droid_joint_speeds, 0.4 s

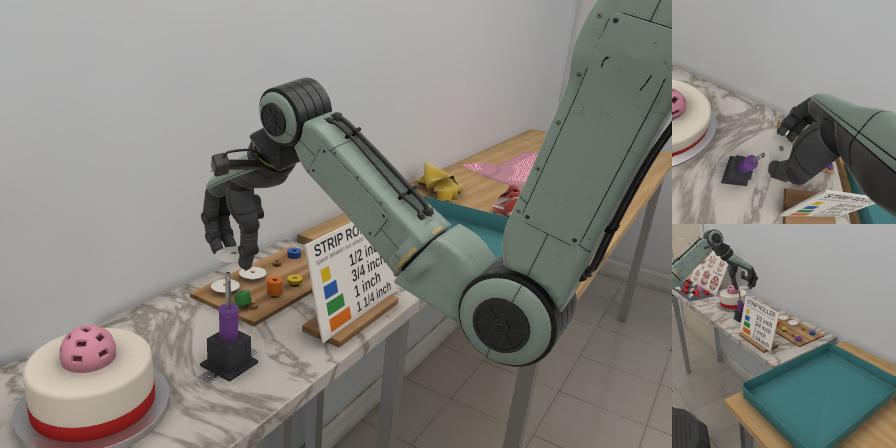R joints -19 6 119 -11 -88 14, 566 145 188, 1 -1 -100, 100 3 1, 47, tips 20 23 148, 31 89 150, 8 89 149, -14 52 67. Torso joints 742. Base. Camera -165 511 552, 74 -56 -36, -59 -81 5

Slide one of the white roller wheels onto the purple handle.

[-0.11, -0.05, 0.06, -0.08, -0.03, 0.10, 0.72, 0.000, 0.000, 0.000, 0.000, 0.000, 0.000, 0.000, 0.000, 0.000, 0.000, 0.000, 0.000, 0.000, 0.000, 0.000, 0.000]
